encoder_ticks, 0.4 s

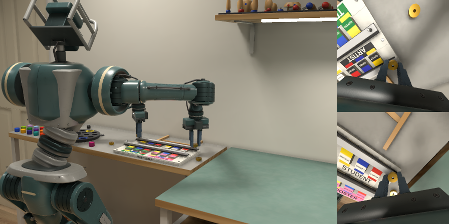R joints 90 69 -103 96 -92 77 166, 447 -397 52, 0 0 -100, 66 -75 0, 24. L joints 84 -4 -95 63 86 -83 -164, 489 -83 54, 0 -1 -100, 78 62 0, 24. Torso joints 359. Base. Camera -1063 -906 514, 90 39 -19, 39 -92 1
3068,2836,879,3144,1004,2923,3938,24,2999,1999,970,2762,3029,1106,183,24,359,0,0,2048

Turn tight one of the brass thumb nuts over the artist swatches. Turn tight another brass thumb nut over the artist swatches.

3081,2834,860,3144,1009,2915,3580,39,2990,1998,982,2759,3018,1093,533,39,360,0,0,2048
